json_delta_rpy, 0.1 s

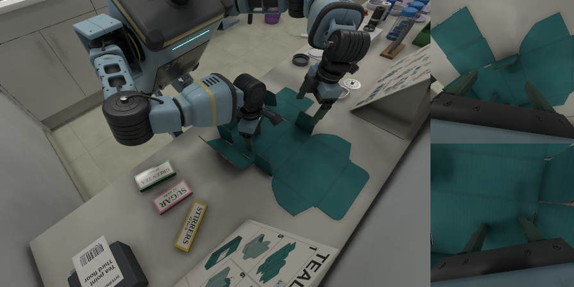R 541 -60 16, 17 6 -98, 33 -94 0, 70. L 620 94 109, -11 -8 -99, 80 -59 -4, 101. Base. Camera 773 -435 595, -45 38 -81, 70 71 -5

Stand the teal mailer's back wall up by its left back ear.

{"right": {"grip": 0.64}, "left": {"position": {"x": -0.4, "y": 2.9, "z": -5.1}, "rotation": {"roll": 1.7, "pitch": 1.2, "yaw": 6.8}, "grip": 1.00}}
